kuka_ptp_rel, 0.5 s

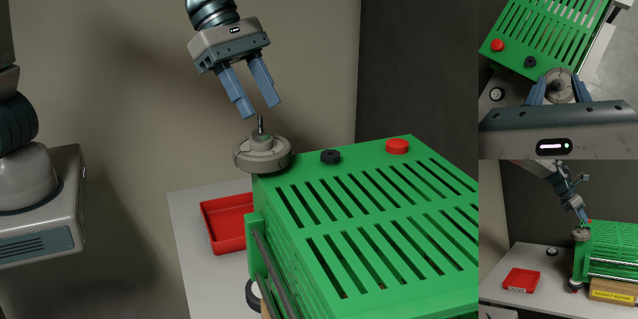R joints 42 8 14 107 -33 40 -126, 489 -318 442, 27 -50 -82, -88 -48 1, 44. Torso joints 516. Base. Camera 307 -927 691, 20 86 -47, 96 -27 -7

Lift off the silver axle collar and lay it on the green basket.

PTP_REL {A1 -1.31, A2 1.81, A3 -1.09, A4 3.39, A5 -4.40, A6 -4.10, A7 5.36}
GRIP(44.1)
